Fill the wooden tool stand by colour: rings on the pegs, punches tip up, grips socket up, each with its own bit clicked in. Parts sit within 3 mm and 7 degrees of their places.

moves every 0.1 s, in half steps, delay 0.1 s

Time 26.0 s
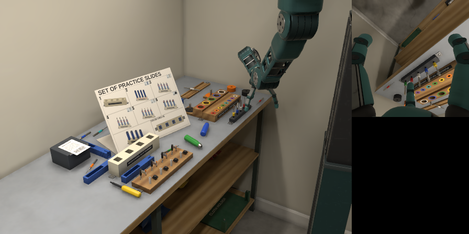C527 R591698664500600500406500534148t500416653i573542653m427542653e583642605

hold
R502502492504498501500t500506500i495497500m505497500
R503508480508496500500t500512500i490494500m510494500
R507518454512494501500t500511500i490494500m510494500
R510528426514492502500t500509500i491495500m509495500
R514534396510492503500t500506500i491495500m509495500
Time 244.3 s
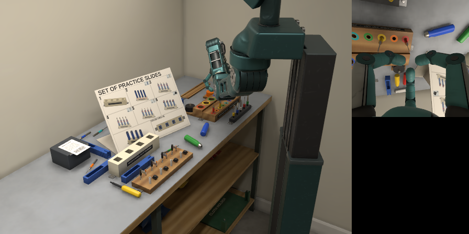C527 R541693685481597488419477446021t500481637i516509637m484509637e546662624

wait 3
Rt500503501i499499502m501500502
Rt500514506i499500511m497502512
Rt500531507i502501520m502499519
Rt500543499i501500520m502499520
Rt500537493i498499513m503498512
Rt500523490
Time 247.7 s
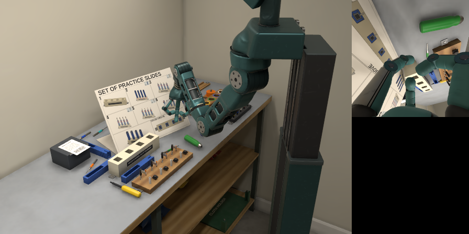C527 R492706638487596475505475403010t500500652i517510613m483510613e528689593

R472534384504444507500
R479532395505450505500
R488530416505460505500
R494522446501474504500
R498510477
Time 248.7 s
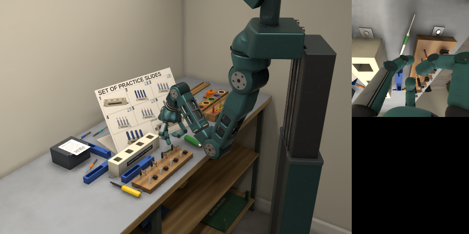C527 R485716608494597475552482417010t500500652i517510613m483510613e533699572

R501536502
R501544502
R500538500
R501528498
R498520501
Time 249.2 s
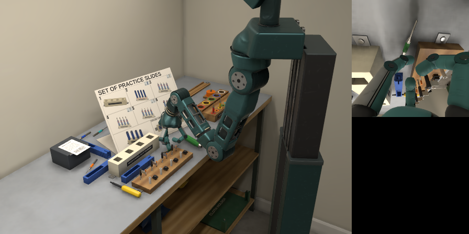C527 R486723608494597475552482417010t500500652i517510613m483510613e537701569

R488510513
R481504524
R478500525
R482500520
R483500518
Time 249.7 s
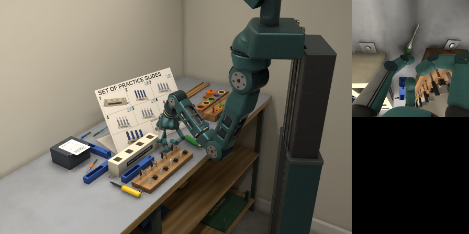C527 R483726612494597475552482417010t500501652i517510613m483510613e535700571

R484498519t500499501
R491488510t500498501
R499474502
R503456497t500500499
R501444498t500501499
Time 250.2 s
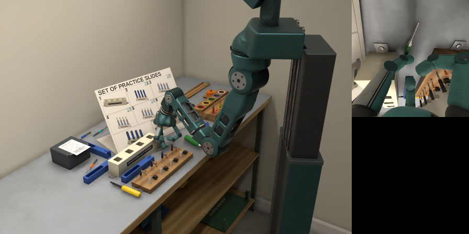C527 R480723615494597475552482417010t500499653i517510613m483510613e532698574

R500458500
hold
hold
hold
R496468499500498500500
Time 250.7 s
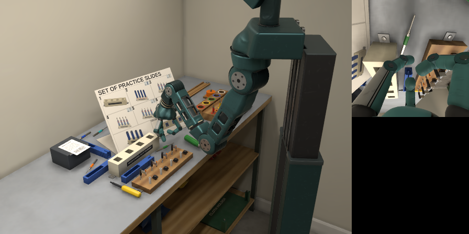C527 R480716615494597475552482417010t500500652i517510613m483510613e529697577

R487436501503496503500
R466406503508494508500
R447396504513490512500
R429392501516486517500
R419398492517484519500
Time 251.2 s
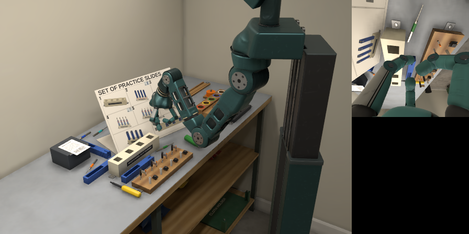C527 R474699615490598480557489418010t500500652i517510613m483510613e521691583

R417402479515482521500
R418404465515480521500
R423410449513478520500
R430418439513478520500
R447442436508480515500
